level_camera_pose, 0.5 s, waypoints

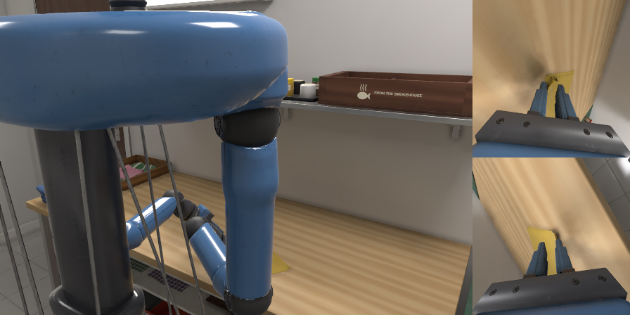R 20 677 1026, 61 73 30, -66 68 -32, 20. L -82 681 1242, 62 73 29, 66 -69 30, 20. Base. Camera 724, -1 30 95, 100 2 0
R505669507561573530434568468020 L479670560562573529566431530020 B500500500

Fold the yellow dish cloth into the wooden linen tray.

R501665505561573530434568468026 L475666559562573529566431530026
